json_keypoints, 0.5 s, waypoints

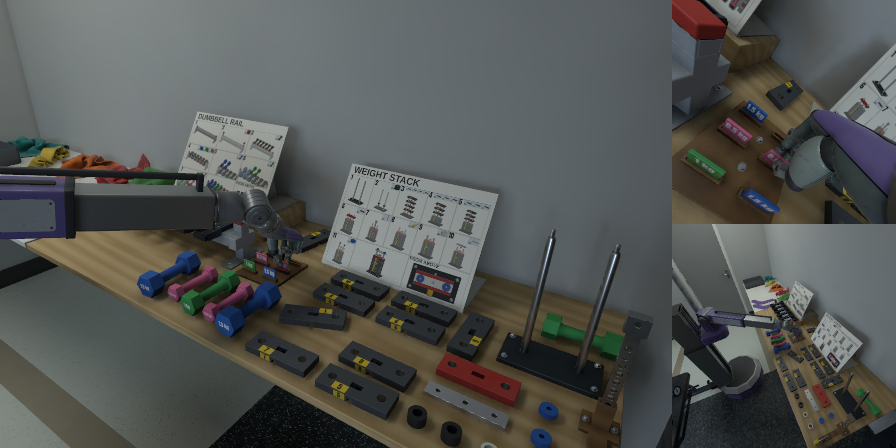R 743 -405 40, 0 0 -100, 100 -9 0, 0, tips 15 39 121, 23 54 121, 7 53 122, -9 29 70, -16 30 59. Base. Camera -129 -1003 630, 81 41 -41, 46 -89 2
{"arm": {"points": [743.4, -404.6, 160.3, 733.4, -403.7, 40.3, 753.3, -405.5, 40.3], "thumb": [15.2, 39.1, 121.3], "index": [23.4, 54.2, 120.7], "middle": [6.9, 53.4, 122.5], "ring": [-8.6, 28.9, 69.7], "little": [-16.5, 30.2, 59.3]}, "base": [0.0, 0.0, 0.000]}

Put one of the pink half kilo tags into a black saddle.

{"arm": {"points": [743.1, -403.8, 178.5, 733.1, -402.9, 58.5, 753.0, -404.7, 58.5], "thumb": [16.0, 48.9, 117.8], "index": [22.5, 49.6, 119.1], "middle": [5.7, 48.2, 120.0], "ring": [-8.5, 28.5, 63.9], "little": [-16.5, 31.2, 57.3]}, "base": [0.0, -0.1, 0.000]}
